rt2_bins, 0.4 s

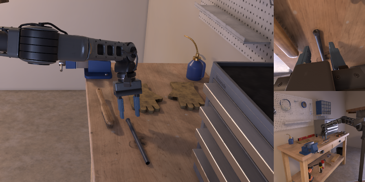R 669 -492 930, -12 -28 -95, 77 -64 8, 46. Camera -250 -1123 1571, 75 50 -44, 58 -81 8

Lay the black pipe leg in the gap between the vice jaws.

0 126 126 122 128 128 128 162
